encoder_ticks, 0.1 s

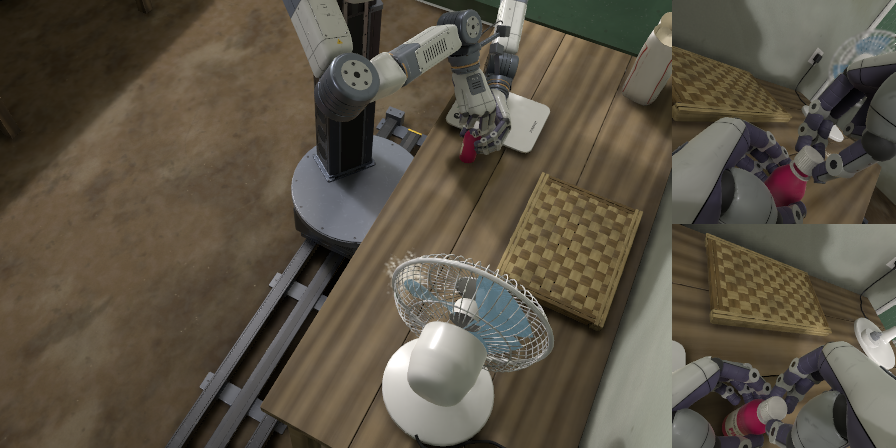R joints 70 7 -105 113 -149 97 -67, 395 70 118, -1 1 -100, 100 -3 -1, 13, tips 14 32 124, 23 63 125, 6 57 124, -10 43 56, -22 41 51. L joints -15 38 -35 108 28 8 70, 394 74 72, 22 -94 -26, -97 -21 -8, 29, tips 16 -25 124, 21 -69 125, 5 -69 125, -12 -68 121, -28 -66 109. Torso joints 782. Base. Camera 1139 -620 1199, -50 23 -84, 43 90 0
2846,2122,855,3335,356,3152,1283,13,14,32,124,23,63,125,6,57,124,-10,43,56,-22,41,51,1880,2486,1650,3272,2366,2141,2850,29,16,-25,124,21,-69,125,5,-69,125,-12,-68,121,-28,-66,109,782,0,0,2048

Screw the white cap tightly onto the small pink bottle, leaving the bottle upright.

2838,2022,871,3221,491,3319,1568,0,17,46,120,22,55,123,6,54,123,-10,42,57,-22,41,50,1880,2485,1650,3270,2367,2138,2849,15,14,-44,119,20,-58,122,5,-64,123,-12,-66,121,-27,-66,109,782,0,0,2048
